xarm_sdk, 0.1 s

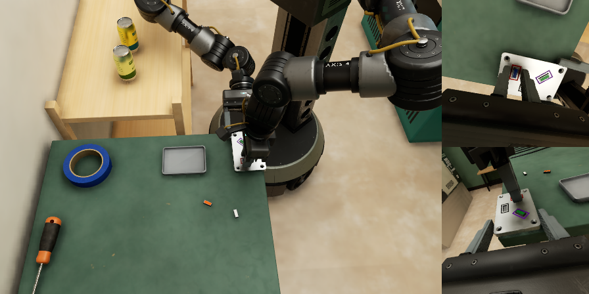R 438 258 14, 57 76 -31, 80 -60 0, 80. L 492 316 23, 11 -9 -99, -59 -80 0, 21. Camera 859 633 816, -36 -41 -84, -76 65 1
right.set_servo_cartesian([438.0, 258.3, 14.4, -179.4, -72.0, 52.6])
right.set_gripper_position(616)
left.set_servo_cartesian([491.8, 316.4, 23.3, 179.7, -7.9, -36.5])
left.set_gripper_position(159)

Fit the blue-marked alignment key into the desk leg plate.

right.set_servo_cartesian([437.9, 258.4, 14.6, -179.6, -71.9, 52.9])
right.set_gripper_position(510)
left.set_servo_cartesian([492.0, 316.8, 26.0, 179.7, -8.0, -36.2])
left.set_gripper_position(160)
